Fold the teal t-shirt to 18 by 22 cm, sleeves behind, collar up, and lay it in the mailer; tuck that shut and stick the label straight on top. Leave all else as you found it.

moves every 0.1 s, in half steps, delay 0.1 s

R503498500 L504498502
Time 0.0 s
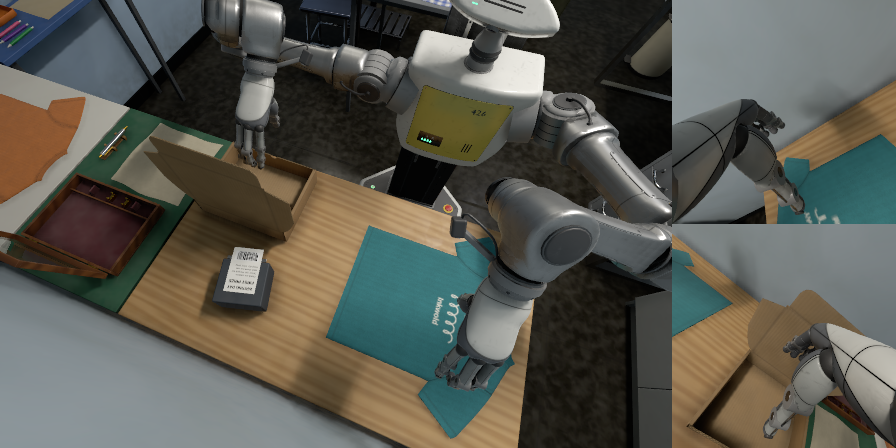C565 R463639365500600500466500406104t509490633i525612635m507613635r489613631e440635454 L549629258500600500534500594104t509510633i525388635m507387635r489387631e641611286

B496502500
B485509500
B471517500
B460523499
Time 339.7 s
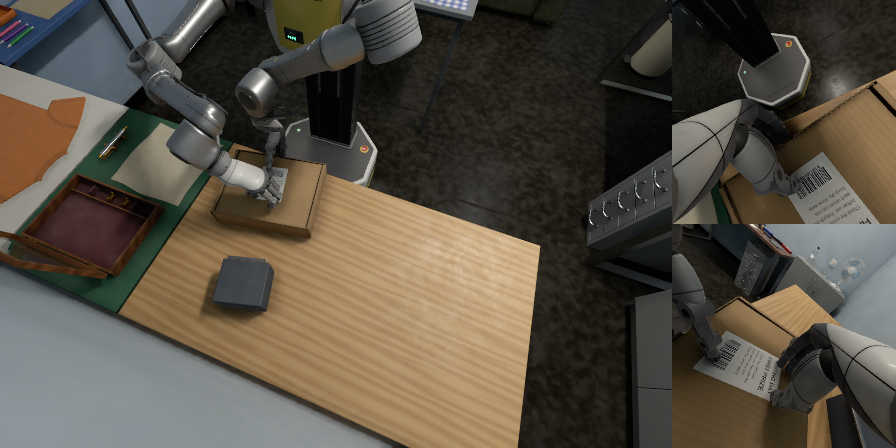C565 R453680354506600498597493475036t514525634i525577635m506577635r489577631e381641433 L457688388488581443483441421063t512489634i525410636m507410635r488409631e526583386

L503498500
hold
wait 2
L503500503
L504500502
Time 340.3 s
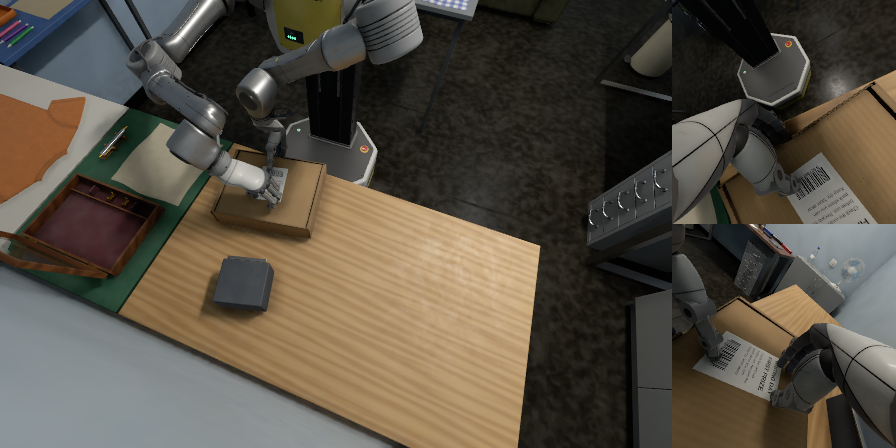C565 R453680354506600498597493475036t514525634i525577635m506577635r489577631e381641433 L458688388488581443483441421063t512489634i525410636m507410635r488409631e527583386

L506500501
hold
L503498500
hold
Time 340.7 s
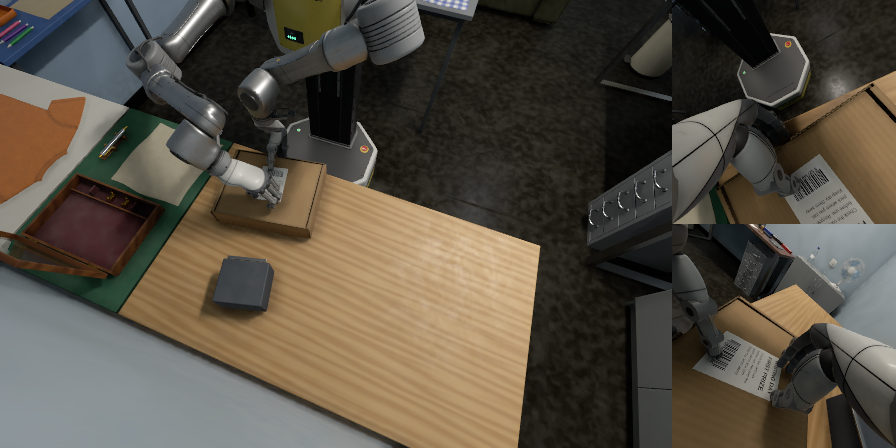C565 R453680354506600498597493475036t514525634i525577635m506577635r489577631e381641433 L459688388488581443483441421063t512489634i525410636m507410635r488409631e528583386

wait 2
L501500502
L504500502
L506500501
hold
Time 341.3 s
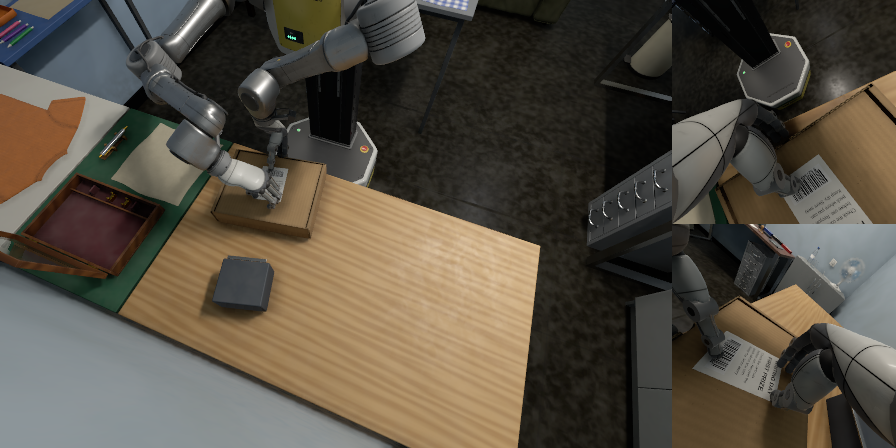C565 R453680354506600498597493475036t514525634i525577635m506577635r489577631e381641433 L459688388488581443483441421063t512489634i525410636m507410635r488409631e528583386

hold
L501498502
Lt500499500
hold
L501500502
L503500500
L504500502
L504500502
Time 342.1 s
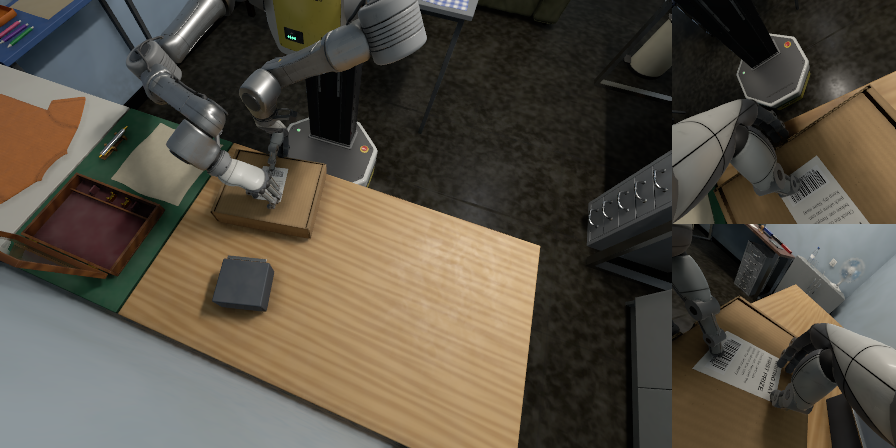C565 R453680354506600498597493475036t514525634i525577635m506577635r489577631e381641433 L460688388488581443483441421063t512489634i525410636m507410635r488409631e529583386

L506500501
Le498498501
hold
hold
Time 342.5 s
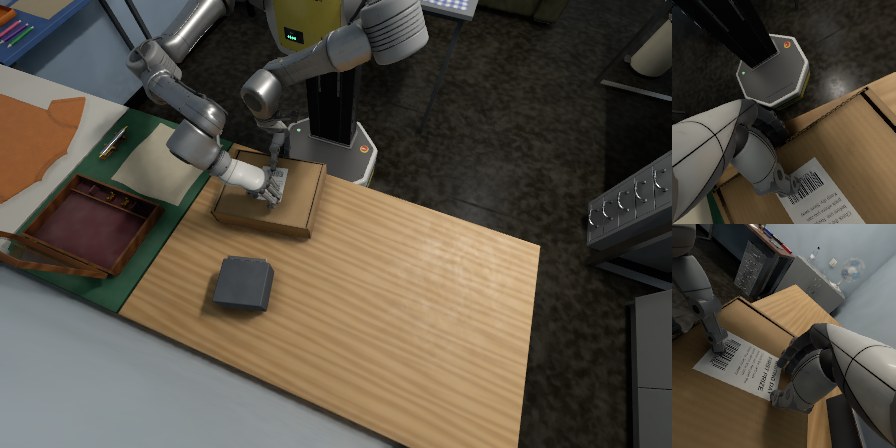C565 R453680354506600498597493475036t514525634i525577635m506577635r489577631e381641433 L461688388488581442483441421063t512489634i525410636m507410635r488409631e529582386

hold
Lt500499499
L503498500
L506500501
Lt500499500
hold
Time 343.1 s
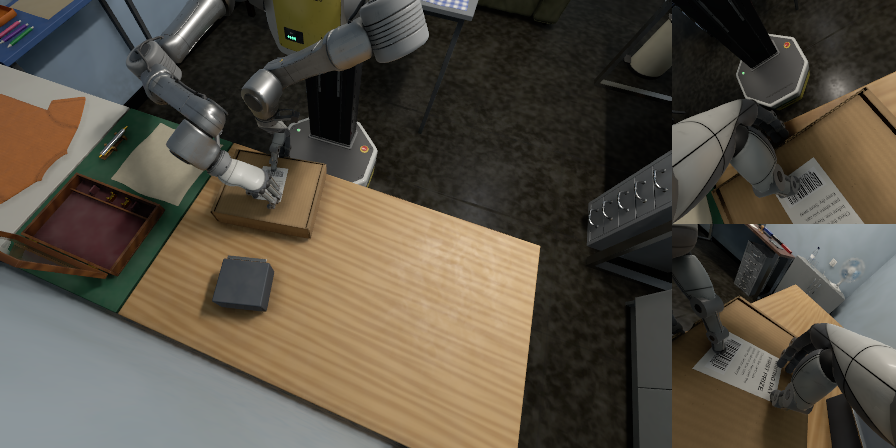C565 R453680354506600498597493475036t514525634i525577635m506577635r489577631e381641433 L461688387488581443483441421063t512489633i525410636m507410635r488409631e529582386

L501498502
Lt500499501
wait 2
L503500500
hold
L506500501
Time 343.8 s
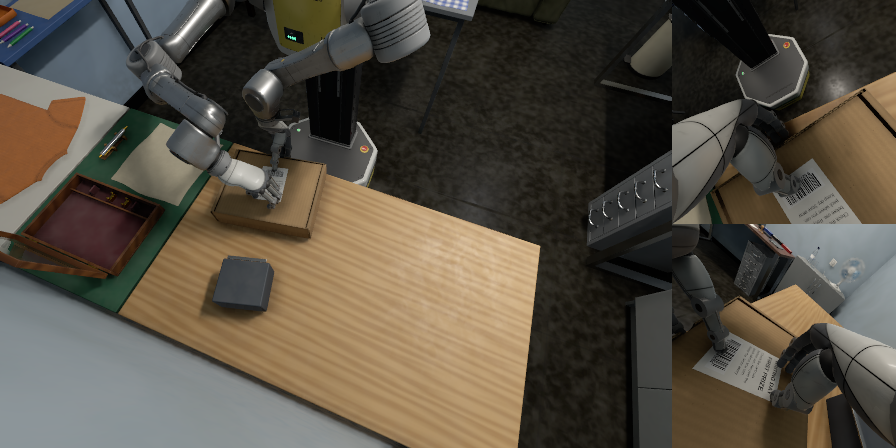C565 R453680354506600498597493475036t514525634i525577635m506577635r489577631e381641433 L461688387488581442483441421063t512489634i525410636m507410635r488409631e530582386

hold
hold
Rt500500501 L501500502
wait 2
L503500500t500499499
L504500502
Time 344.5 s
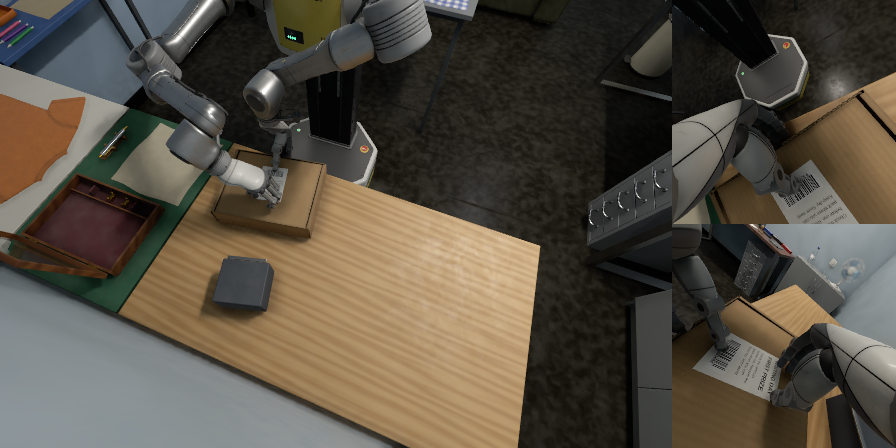C565 R453680354506600498597493475036t514525635i525577635m506577635r489577631e381641433 L462688387488581442483441421063t512489634i525410636m507410635r488409631e530582386

Rt500499499 L506500501
Lt500498500
hold
hold
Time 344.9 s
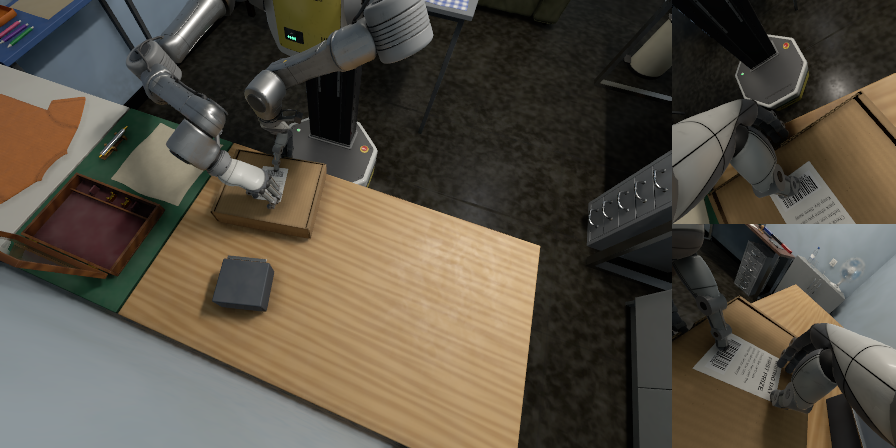C565 R453680354506600498597493475036t514525634i525577635m506577635r489577631e381641433 L463688387488581442483441421063t512489634i525410636m507410635r488409631e531582386

hold
L504500502
L506500501
L506500501t500498501
L504500499
hold
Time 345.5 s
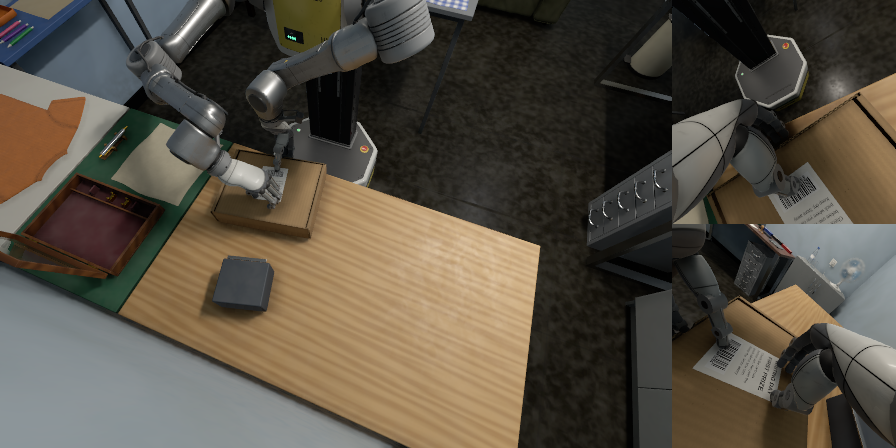C565 R453680354506600498597493475036t514524634i525577635m506577635r489577631e381641433 L463688387488581442483441421063t512489634i525410636m507410635r488409631e532582386

Rt500500501
L501500502
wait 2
R501498502500496503500 L501496502t501497500
R503494503499492506500 L503490503
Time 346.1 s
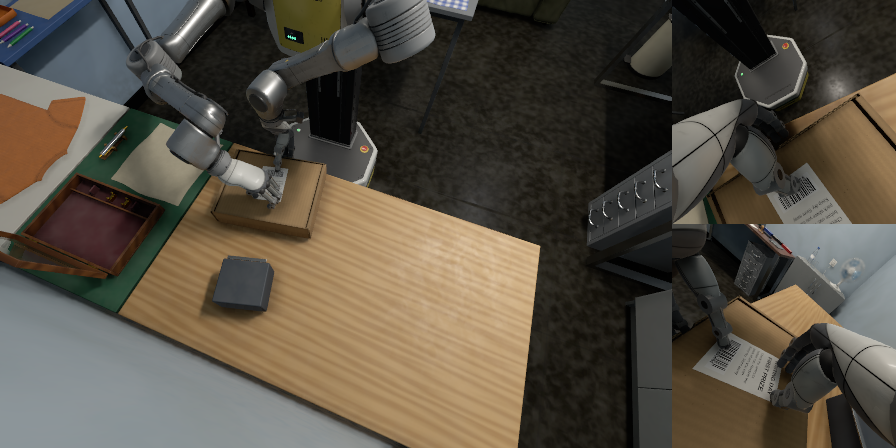C565 R453680354506600498597494476036t514525635i525577635m506577635r489577631e381641433 L464688387488581442483441421063t512489634i525410636m507410635r488409631e532582386

R510492510500490510500 L505484506t501497499
R515494516500490510500 L506480511t500500499m500499500r500499500
R511498517t500500499 L513476513500502500500t500502500
R504502512500498503500 L520472512500504500500t499503500i500499500
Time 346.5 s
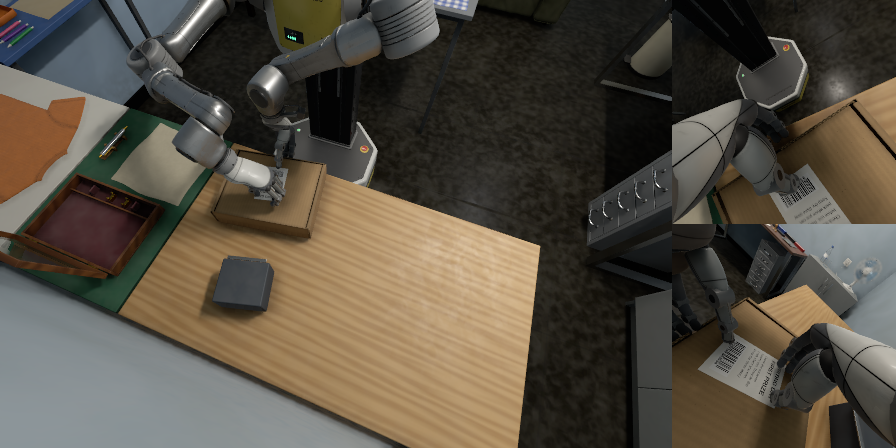C565 R455680356500600499598500482036t514525635i525577635m506577635r489577631e383639431 L465685388488581443483441421061t512487634i525410636m507409635r488409631e533580386

R501506507 L529470510502504499500
R503508503 L540470511502504499500m500499500
R501506502 L543472509502504499500t500501500e544480511
R500504503 L545472508502504499500i500499500r500499500e546482512
